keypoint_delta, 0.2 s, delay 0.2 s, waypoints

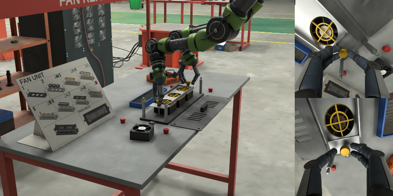R 206 561 1913, 0 100 1, -83 -1 56, 33, tips 0 -26 146, 12 24 146, -12 24 147. L 44 561 1609, -1 100 1, 18 1 -98, 15, tips 0 17 144, 12 -15 145, -12 -16 145. Base. Camera 647, 0 32 95, 100 1 0

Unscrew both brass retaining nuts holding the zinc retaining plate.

R500500501473500473529500524i500501500m500500500 L501499500513499525488500473t500478489i500515494m500516494 B500500500
